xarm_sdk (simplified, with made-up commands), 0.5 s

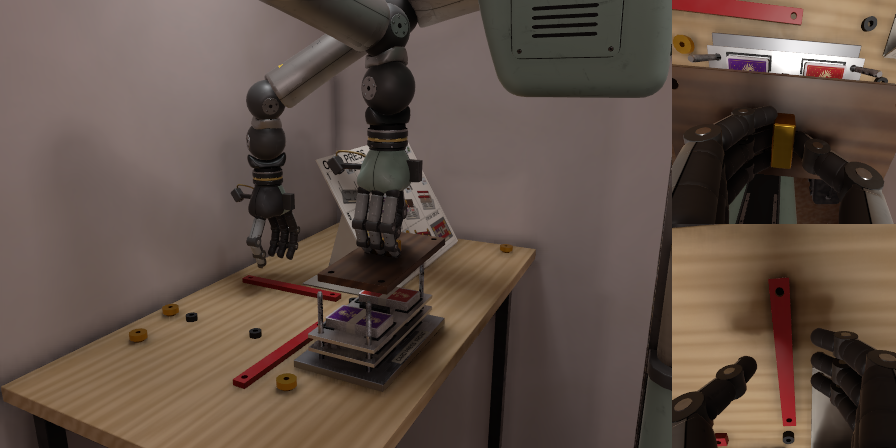R 630 -192 869, 0 0 -100, -1 -100 0, 48, tips 0 -34 145, 23 32 146, 0 32 147, -23 32 146. L 313 -52 977, 1 1 -100, -1 -100 -1, 12, tips 0 14 143, 23 -15 146, 0 -15 146, -23 -15 146. Base. Camera -42 741 1250, 47 -84 -27, -88 -48 -2
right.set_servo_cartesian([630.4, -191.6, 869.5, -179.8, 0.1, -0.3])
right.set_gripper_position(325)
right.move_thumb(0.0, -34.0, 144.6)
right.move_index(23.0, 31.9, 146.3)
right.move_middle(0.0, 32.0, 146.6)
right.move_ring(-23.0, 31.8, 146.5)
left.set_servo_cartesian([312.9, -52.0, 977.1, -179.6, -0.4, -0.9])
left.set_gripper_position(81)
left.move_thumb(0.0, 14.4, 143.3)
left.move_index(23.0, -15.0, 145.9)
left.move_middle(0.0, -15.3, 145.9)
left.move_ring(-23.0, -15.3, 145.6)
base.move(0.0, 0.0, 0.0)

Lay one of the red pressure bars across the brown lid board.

right.set_servo_cartesian([630.2, -191.5, 869.4, -179.8, 0.1, -0.3])
right.set_gripper_position(326)
right.move_thumb(0.0, -34.0, 144.5)
right.move_index(23.0, 32.5, 146.2)
right.move_middle(0.0, 32.1, 146.5)
right.move_ring(-23.0, 31.9, 146.4)
left.set_servo_cartesian([332.7, -52.4, 950.4, -178.1, 0.0, -0.8])
left.set_gripper_position(0)
left.move_thumb(0.0, -9.3, 130.6)
left.move_index(23.0, -0.2, 140.0)
left.move_middle(0.0, -0.6, 139.8)
left.move_ring(-23.0, -1.4, 140.3)
base.move(0.0, 0.1, 0.0)
